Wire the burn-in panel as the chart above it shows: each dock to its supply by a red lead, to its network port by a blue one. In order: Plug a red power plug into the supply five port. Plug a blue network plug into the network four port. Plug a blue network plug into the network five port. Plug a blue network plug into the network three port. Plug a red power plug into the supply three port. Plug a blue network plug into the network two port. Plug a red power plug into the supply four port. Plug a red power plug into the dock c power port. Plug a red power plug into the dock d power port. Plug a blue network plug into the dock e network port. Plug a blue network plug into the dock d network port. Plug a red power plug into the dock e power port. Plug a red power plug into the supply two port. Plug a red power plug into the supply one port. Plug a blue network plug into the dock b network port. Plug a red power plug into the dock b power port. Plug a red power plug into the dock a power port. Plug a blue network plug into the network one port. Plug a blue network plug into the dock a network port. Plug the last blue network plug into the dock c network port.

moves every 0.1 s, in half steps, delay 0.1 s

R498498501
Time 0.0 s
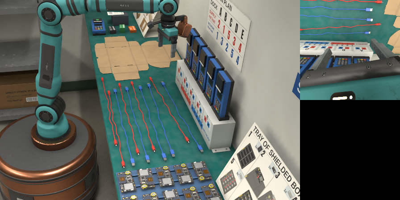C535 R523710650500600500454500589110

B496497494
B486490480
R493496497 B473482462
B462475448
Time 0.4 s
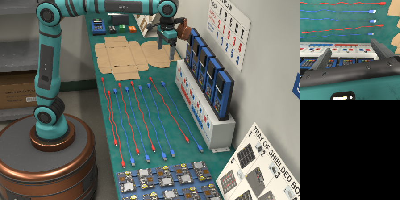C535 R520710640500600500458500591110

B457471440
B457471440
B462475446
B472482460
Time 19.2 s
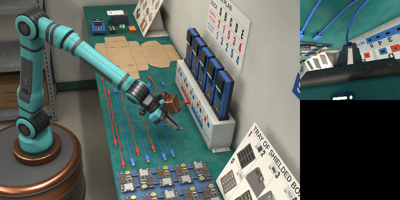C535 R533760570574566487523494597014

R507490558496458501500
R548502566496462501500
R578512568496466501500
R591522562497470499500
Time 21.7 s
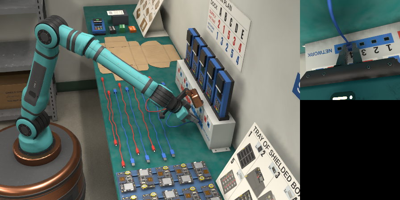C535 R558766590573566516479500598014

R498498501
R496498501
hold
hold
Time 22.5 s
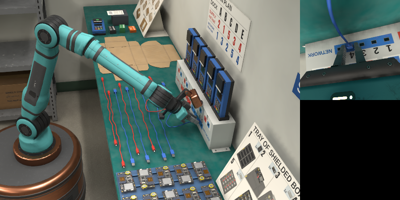C535 R558766590574566516479500598021

R481466496500504500506
R475458488500514500500
R473462477500528500500
R473472470500538500500
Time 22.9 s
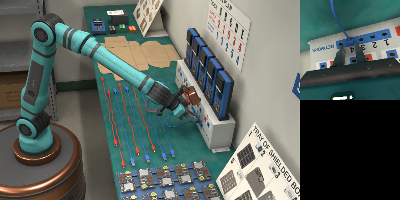C535 R555761588575566512484500599027

R476478468498542501500
R476484468498544501500
R478486467498544501500
R477488469500542500500
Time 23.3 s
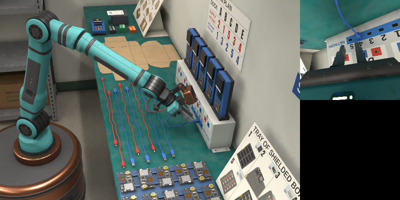C535 R551758582575566492511500599027

R479490468500540500500
R477492469500540500500
R475496466498540501500
R474500464498540501500
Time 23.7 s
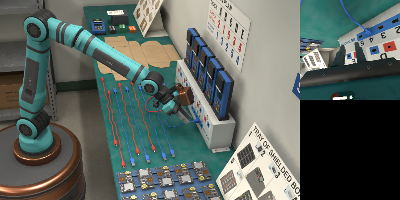C535 R547757576570566474535499594027

R475504462498538501500
R475506462500538500500
R473508463500538500500
R474506464500538500500
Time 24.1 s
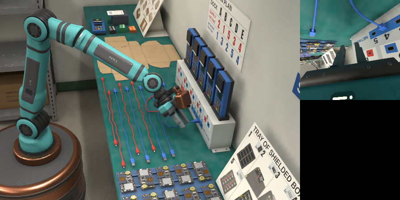C535 R543758569562567458557500582027

R474506464497538499500
R474506464497538499500
R474506464498538501500
R474506464500538500500
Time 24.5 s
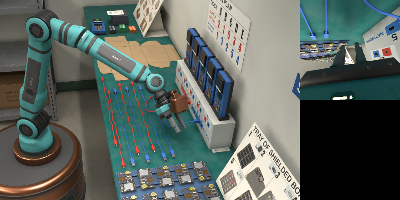C535 R538760562550566444574500567027

R474508464500538500500
R472510465500538500500
R472508465500538500500
R472508465500538500500
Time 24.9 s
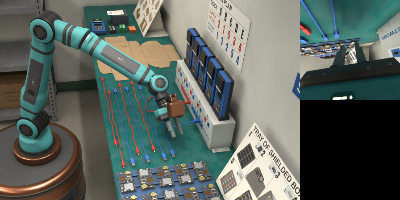C535 R534762556536566434588499547027

R472508465499536503500
R476506470499532503500
R480502477500526500500
R488500486500516500500
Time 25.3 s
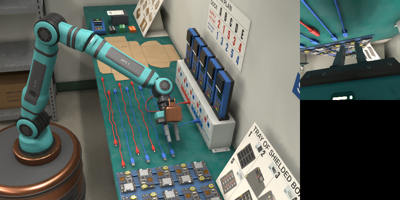C535 R530763549520567428596500527027

R493500493500508500500
hold
hold
hold
R499508498500504500500
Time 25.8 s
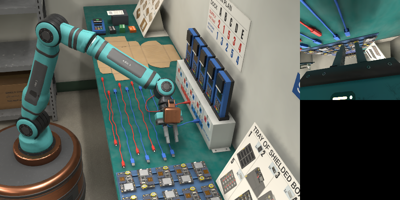C535 R529764548516567427598500522027

R498522494500506500500
R498540489500508500500
R497546488500508500500
R499544491
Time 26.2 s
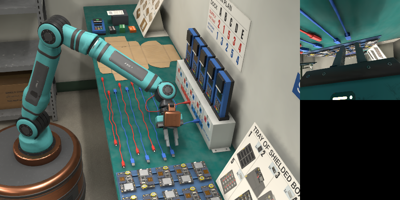C535 R529769546514567427598500518027

R499534496
R497518499
hold
hold
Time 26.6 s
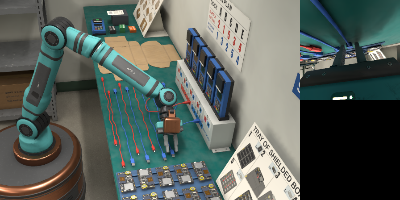C535 R529775545512567427599500517027

hold
R498496501500500500473
hold
hold
hold
